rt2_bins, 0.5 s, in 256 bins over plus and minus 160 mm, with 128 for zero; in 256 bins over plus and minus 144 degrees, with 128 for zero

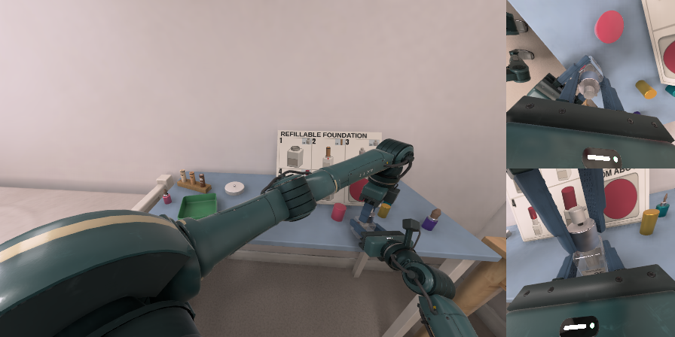R 634 96 798, 68 71 -21, 72 -69 0, 44. L 629 91 841, 1 1 -100, 99 -11 1, 41. Base. Head 44 28. Camera 94 64 1212, 63 62 -46, 70 -71 0

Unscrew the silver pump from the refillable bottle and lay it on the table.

0 128 128 128 128 128 128 207 128 128 128 128 129 73 161 128 128 128 128 128
